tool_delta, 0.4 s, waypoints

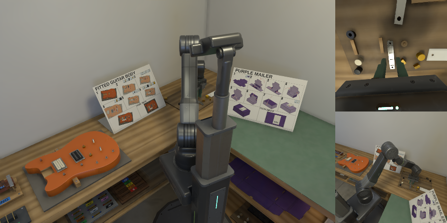R 168 953 1474, 0 100 0, 72 0 69, 25. Base. Camera 1869, -2 59 81, 100 4 0

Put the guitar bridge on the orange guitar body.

R499500535
